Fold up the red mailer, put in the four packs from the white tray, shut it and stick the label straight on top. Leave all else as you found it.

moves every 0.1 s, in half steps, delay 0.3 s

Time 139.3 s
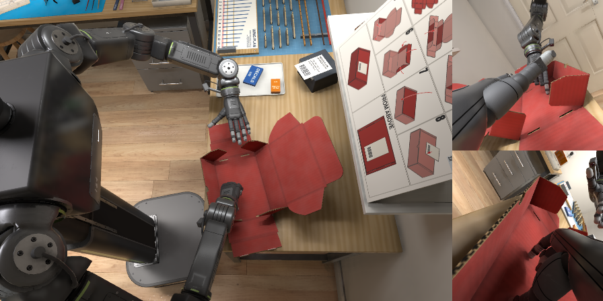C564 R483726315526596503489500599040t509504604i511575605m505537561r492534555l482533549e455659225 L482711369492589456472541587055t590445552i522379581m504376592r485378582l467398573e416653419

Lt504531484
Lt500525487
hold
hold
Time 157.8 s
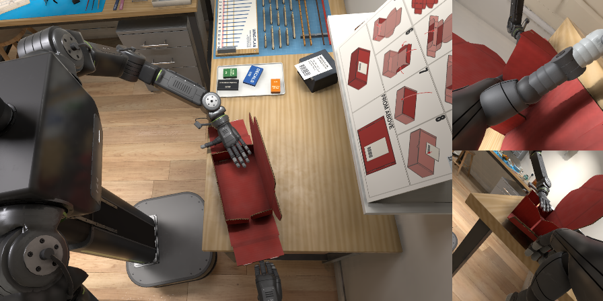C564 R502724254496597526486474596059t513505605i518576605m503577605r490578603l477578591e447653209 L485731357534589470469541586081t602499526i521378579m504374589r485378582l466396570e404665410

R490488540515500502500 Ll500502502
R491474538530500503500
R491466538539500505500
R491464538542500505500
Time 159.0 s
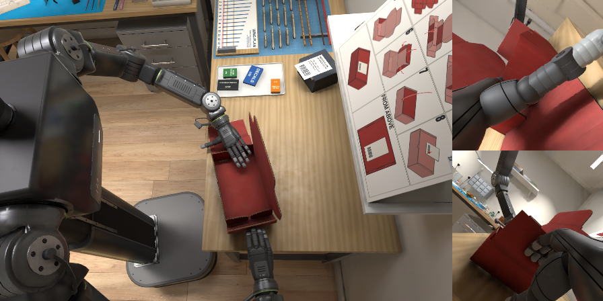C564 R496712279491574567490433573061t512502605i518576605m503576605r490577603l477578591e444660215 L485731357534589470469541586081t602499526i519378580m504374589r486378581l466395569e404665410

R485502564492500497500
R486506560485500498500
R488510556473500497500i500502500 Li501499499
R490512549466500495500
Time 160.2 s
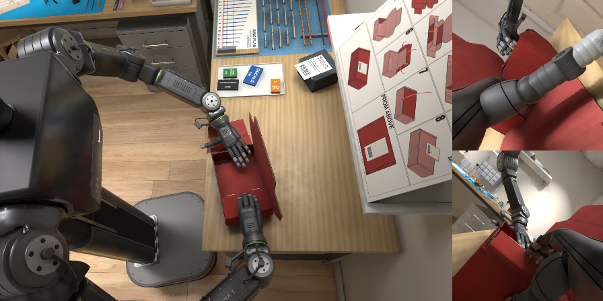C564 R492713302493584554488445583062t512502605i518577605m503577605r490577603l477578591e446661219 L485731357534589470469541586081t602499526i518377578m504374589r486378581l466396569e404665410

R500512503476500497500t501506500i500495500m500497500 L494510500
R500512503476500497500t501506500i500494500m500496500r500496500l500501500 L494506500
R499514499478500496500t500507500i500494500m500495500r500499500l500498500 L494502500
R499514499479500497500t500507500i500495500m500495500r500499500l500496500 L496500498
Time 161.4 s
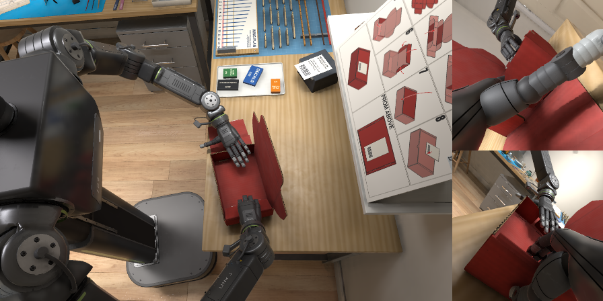C564 R491720301496598518485481597039t512515605i517566605m503567605r490570602l477566592e454655218 L484730357533590471469540586081t602499526i519377579m504374589r485378582l466397571e403664411

R496510493491496502500t501507499i500495500m500496500r500499500l500498500 Li500500501
R498510491491496502500t501508498i500493499m500495499r500498500l500497500 Li501500501l500501502
R496506490491496502500t500508498i500493499m500495499l500497500
R498504491491496502500t500508499i500493499m500495500r500498499l500497500
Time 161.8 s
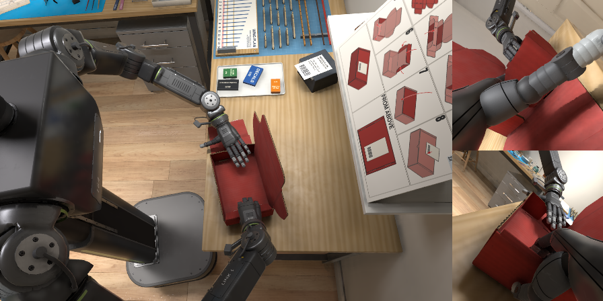C564 R491722299494599512483487598029t513521604i517562605m503563605r490569602l477562592e456654219 L484730357533590471469540586081t602499526i520378580m504374589r485378582l466398571e403664411

Rt500507499i500492499m500495500r500498499l500497500
Rt500507498i500491498m500495499r500498500
Rt500509497i500489497m501493498r500498500l501497500 L499502499l500502502
Rt500510497r500498500 Li501501501
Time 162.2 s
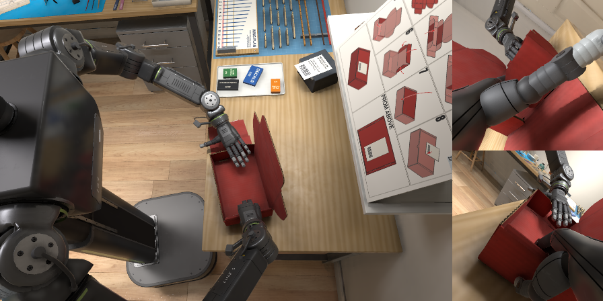C564 R491723298492599506481492598019t513527603i517558605m503559605r490567602l476558592e458654220 L484729357533590471469540586081t602499526i521379581m504374589r485378582l466398572e403664411

R497500497t500511497i500489497r500498500
Rt500513496i500489497m500494498r500498500
Rt501514496i500488497r500497500l500498500
Rt501515495i500487497m500493498
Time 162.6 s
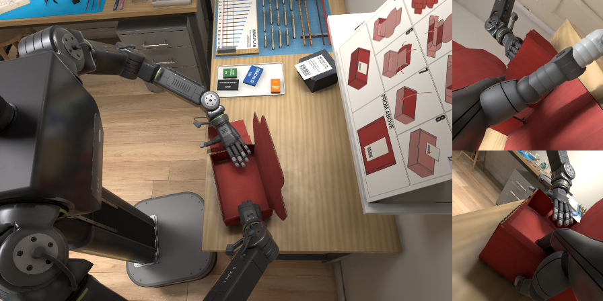C564 R491723298492600506481493598016t513528603i517556604m504557604r490565602l477556592e458654220 L484730357533590471469540586081t602499526i521379581m504374589r485378582l466399573e403664411

Rt501516494i499486496m500492498r500497500 Ll500501502
Rt501517493i499486495r500497500l500498500 Li501501501
Rt501519493i499485495m500492497
Rt501520492m500491497r500497500l501497499
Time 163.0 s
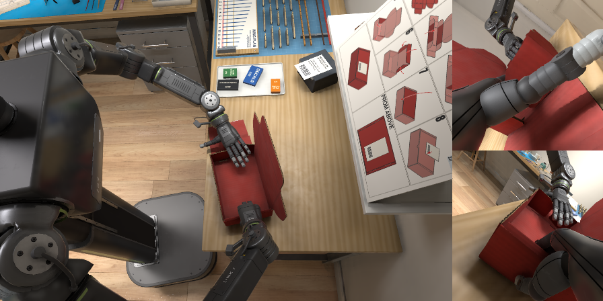C564 R491723298492600506481493598014t513529603i518555605m504556604r490562602l477555592e458654220 L484730357533590471469540586081t602499526i522379581m504374589r485378582l466399573e403664411

Rt502521491i500484494r500497499
Rt502522491i500483494m501490497r500497499
Rt502523489m501490496r500497500
Rt502524489i498483493r500498500l500499500
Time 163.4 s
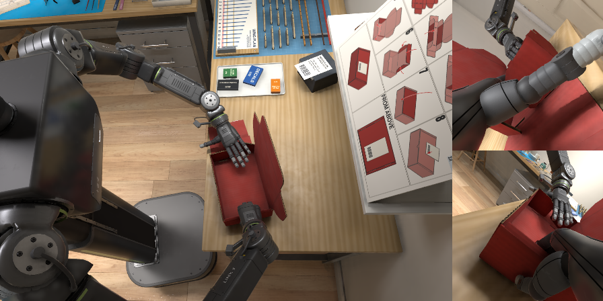C564 R491723297492600506481493598012t513530603i517554605m503555605r490558602l477554592e458654220 L484729357534589471469540586081t602499526i523380582m504374589r485378582l465399574e403664411

Ll500501501
R497500500500500500500i499483493r500498500 Ll500501502
Li501501501
hold
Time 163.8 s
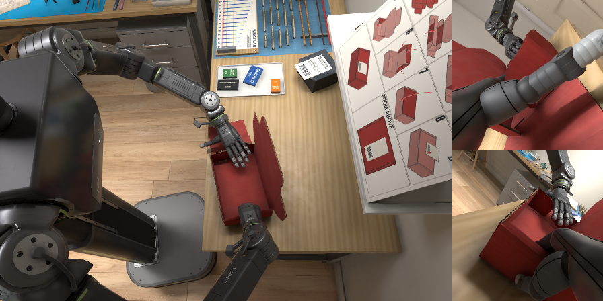C564 R491723297492600506481493598010t513530603i517553605m504554605r490555601l477553591e458654220 L484729357534590471469540586081t602499526i523380582m504374589r485378582l465399574e403664411

Rr500497499l500498500
Ll501500500
R499500499501498504500t501519492i499485494m500492496 Lt500500499l500500501
R500500497505494517500t500516494i499487495m500493497r500499500
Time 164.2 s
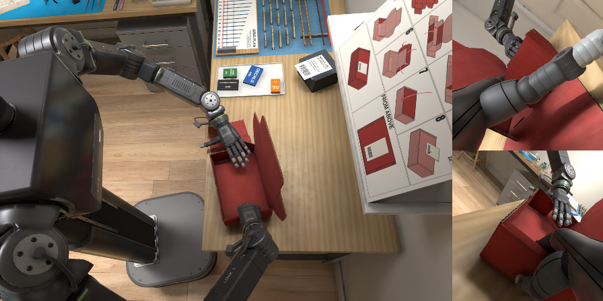C564 R491724297492600505481493598010t513530603i518553605m504553605r490554601l477553592e458654220 L484730357533590471469540586081t602499526i523381583m504374589r485378582l466402577e403664411

R499500496507492529500t500514496i499488496 Li501501501
R500502494508490536500t499512496i498489496m501494498l501498500
R499502496509490535500t499511496m501495498 Ll500500501
R499506496507492526500t499510496i499490496
R497510497t499509497l500498499 L499504499
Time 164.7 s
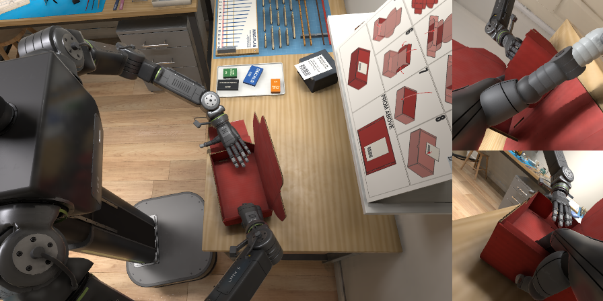C564 R491723297483598507479489597010t513530603i518553605m503553605r490554601l477552592e459654223 L484730357533590471469540586081t602499526i524381583m504374589r485378582l466402578e403664411

R497514497501498507500i500490497m500496499 L499512499
R497518497l499499500 L499516499i501501501l500499500
R497520497i500491497m500497499l499500500 L499514499500500500500
R497524497t502512496i500493498m500498499 Li501501501
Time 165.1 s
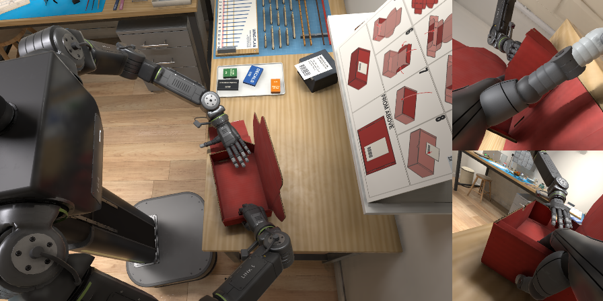C564 R490724297467594510476481595010t513530603i517553605m504553604r490553601l478551592e461656229 L484730357533590471469540586081t602499526i524382584m504374589r485378582l466404579e403664411

R497528497
R496530496t501512496
hold
R495526497i500497499
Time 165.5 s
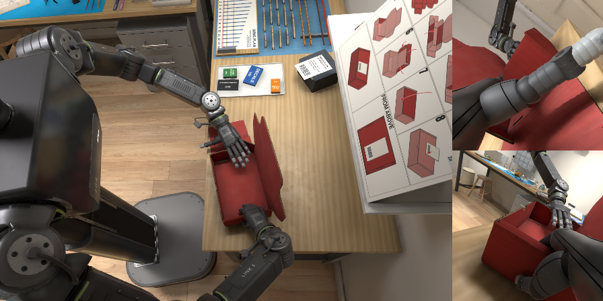C564 R490724297468594511475481595009t513530603i517551605m504551604r490553601l476551591e462656230 L484730357533590470468541586081t602499526i524381583m504374589r485378582l466404579e404665410

Li501501501
hold
hold
R493518495t499507498i500498499
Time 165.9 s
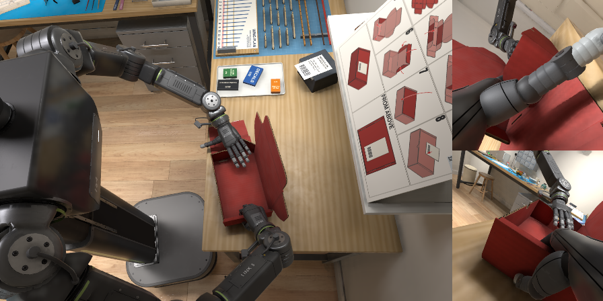C564 R491725297470595510474482595007t515530603i517548604m504550603r490553601l476551591e462657230 L484731357532590470468540586081t602499526i524381583m504374589r485378582l466403579e404665410

R492512494t500501500i500499500l501500500
R491508492t500499500i500501500m500501500r500501500l500501500 Li501500500
R491504492t500499500i500502500m500502500r500502500l500502500
R489500491499504508500t500499500i500503500m500503500r500503500l500503500
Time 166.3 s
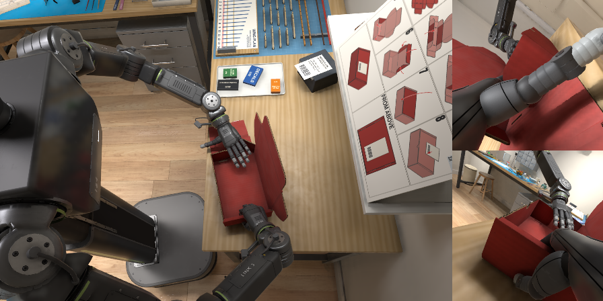C564 R491725297470595510474482595007t515529603i517548604m504550603r490553601l476551591e462657230 L484731357532590470468540586081t602499526i523381583m504374589r485378582l466403579e404665410

R492494491498506504500t500498500i500503500m500503500r500503500l501504500
R495478494492508494500t500491500i500509501m500508501r500508500l501510500
R497458500487512482500t499485500i500515501m500514501r500512501l501514501 Li500501501
R501434504487516474500t498481501i500519501m500518502r500514501l499518501
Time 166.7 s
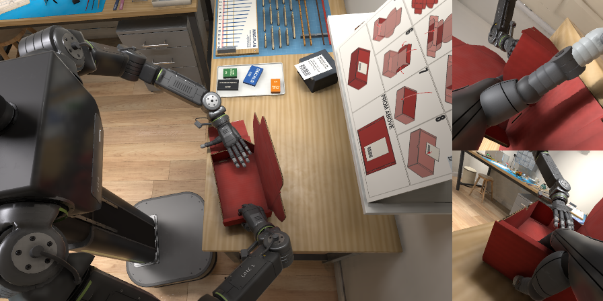C564 R490724297468594510475482595012t515527604i517551604m504552603r490555601l475553591e461656229 L484731357532590470468540586081t602499526i524380582m504374589r485378582l466403579e404665410

R499420508491518468500t498483501i500517501m500516501r500515500l501513500 L494502500
R497422527495520470500i500511500r500510500l502510498 L494488500e502490511
R493434549495520473500 L494470502
R488460580494520478500m500502500 L492454521498506507500
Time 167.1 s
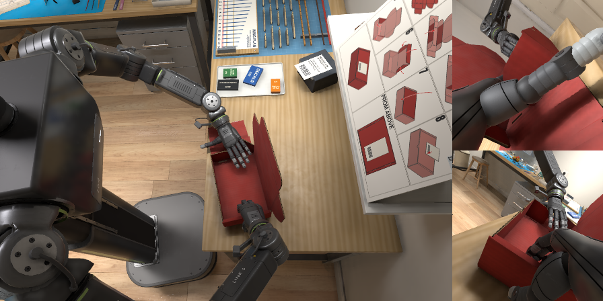C564 R490717296480598504481492598046t513510604i517569605m504569605r490569602l474572593e461652222 L484731357532590470468540586081t602499526i523381582m504374589r485378582l466403579e404665410

R484486597491518484500 L482448540493512517500
R486524584494514490500 L472444559493516525500
R490554555 L469442567497516530500
R491578526500504497500 L475438562510510529500
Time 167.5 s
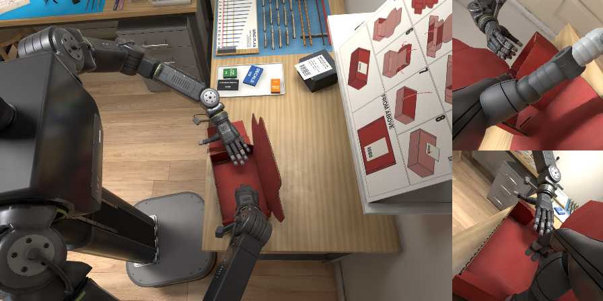C564 R490707306496600501492498600061t512502605i517576605m504576605r490577602l477578591e461647217 L483726359530590469469540586081t602499526i524381583m504374589r485378582l466403579e403662414

R495584510 L484436549522502525500
R496576501 L494438535533496522500
R497562500 L498444525534492518500
R497546500 L500460516525494510500
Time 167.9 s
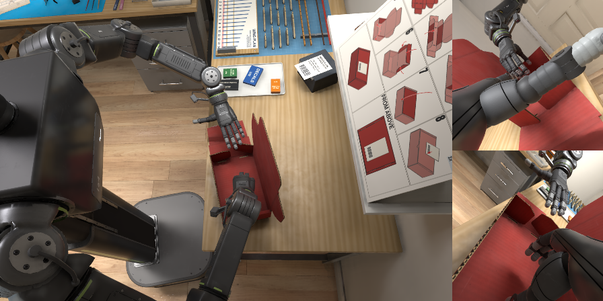C564 R488716316499600499497501600061t512502605i517576605m504576605r490577602l477578591e463653227 L478716370512594469470534589081t602499526i524381583m504374589r485378582l466403579e404652422

R499534499
R497522497499500499500
Rm499501501
hold
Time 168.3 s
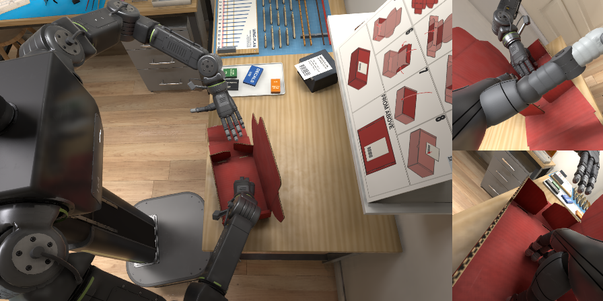C564 R488726317500600500498500600061t512502605i517576605m504576605r490577602l477578591e460658231 L478707375504599487464514592081t602499526i524381583m504374589r485378582l466403579e406641429

Ri501500500m499502501
hold
Lm500498498l500501501
Rt501501500m499503502 Lt498504513i498503504m500504503r500501501
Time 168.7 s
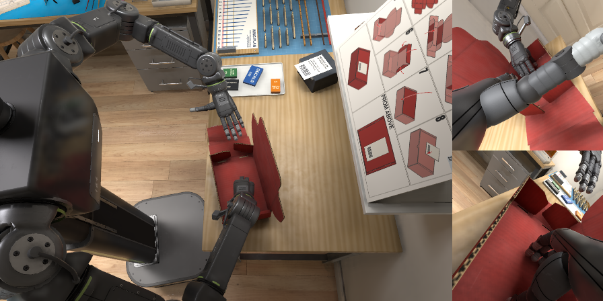C564 R488726317501600500497500600061t512502605i517576605m504575604r490577602l477578591e460658231 L477707375504599487464513592081t602499526i524381583m504374589r485378582l466403579e406641429

Ri501501501 Lt485512539i494512512m499540518r501521515l500506504
Lt463516557i491520516m500577504r503559517l505531511
Rm499504502 Lt439511557i492525516m502578471r505581488l513556497
Lt427499540i495519510m502547460r505562459l514554469
Rt501501500 Lr503528459l505531462
